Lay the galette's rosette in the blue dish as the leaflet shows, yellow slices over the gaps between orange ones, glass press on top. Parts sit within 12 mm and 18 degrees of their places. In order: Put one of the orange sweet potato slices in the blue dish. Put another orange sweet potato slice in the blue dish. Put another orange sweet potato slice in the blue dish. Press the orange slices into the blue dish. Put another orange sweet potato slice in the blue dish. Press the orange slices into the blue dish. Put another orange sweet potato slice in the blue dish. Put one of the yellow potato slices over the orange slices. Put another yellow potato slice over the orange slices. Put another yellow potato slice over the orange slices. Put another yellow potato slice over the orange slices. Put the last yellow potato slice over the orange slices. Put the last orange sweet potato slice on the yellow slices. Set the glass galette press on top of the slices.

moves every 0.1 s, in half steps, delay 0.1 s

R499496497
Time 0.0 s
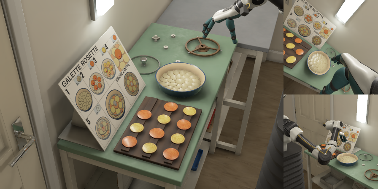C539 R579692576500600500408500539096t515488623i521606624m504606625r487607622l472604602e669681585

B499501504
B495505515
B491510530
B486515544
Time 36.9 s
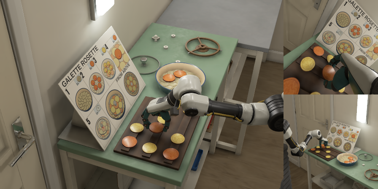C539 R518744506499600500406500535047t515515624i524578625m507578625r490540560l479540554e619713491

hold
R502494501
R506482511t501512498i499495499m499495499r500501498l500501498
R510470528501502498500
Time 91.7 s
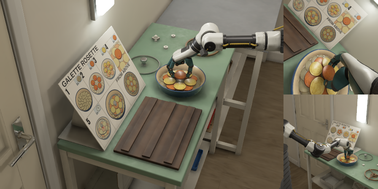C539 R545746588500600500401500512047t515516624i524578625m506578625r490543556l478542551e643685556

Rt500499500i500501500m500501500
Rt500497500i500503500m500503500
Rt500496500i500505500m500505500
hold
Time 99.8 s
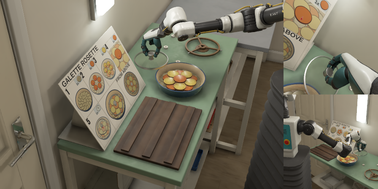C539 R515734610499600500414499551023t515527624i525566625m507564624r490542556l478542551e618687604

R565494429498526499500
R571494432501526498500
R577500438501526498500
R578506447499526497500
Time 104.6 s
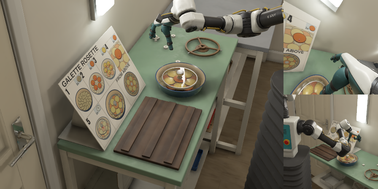C539 R523709595500600500438500578096t515487623i524606624m507606625r490540566l478539559e611690599

done
